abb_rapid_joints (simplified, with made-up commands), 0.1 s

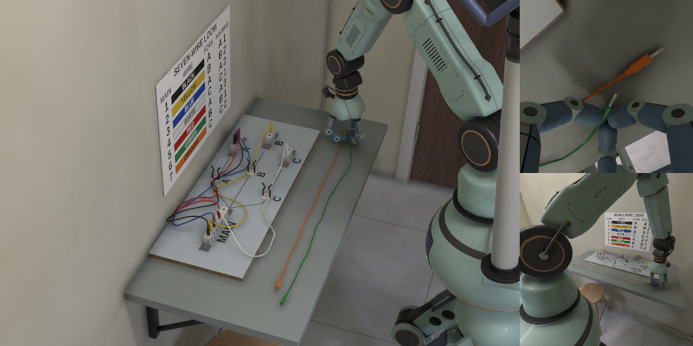R joints 36 39 105 -2 33 121, 346 -300 19, -12 -4 -99, -90 -42 12, 5, tips 0 -13 132, 8 6 132, -7 5 132. Torso joints 274. Base. Camera -15 1445 1254, 26 -75 -61, -94 -35 2
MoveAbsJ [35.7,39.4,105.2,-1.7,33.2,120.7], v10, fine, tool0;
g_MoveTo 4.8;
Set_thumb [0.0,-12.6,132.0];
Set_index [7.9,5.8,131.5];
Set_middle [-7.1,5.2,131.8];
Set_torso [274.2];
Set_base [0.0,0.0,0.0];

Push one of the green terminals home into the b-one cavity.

MoveAbsJ [31.4,40.9,101.0,-10.5,39.1,111.1], v400, fine, tool0;
g_MoveTo 0.0;
Set_thumb [0.0,-7.0,128.9];
Set_index [4.1,1.7,128.4];
Set_middle [-2.7,0.7,127.7];
Set_base [0.0,-0.1,0.0];
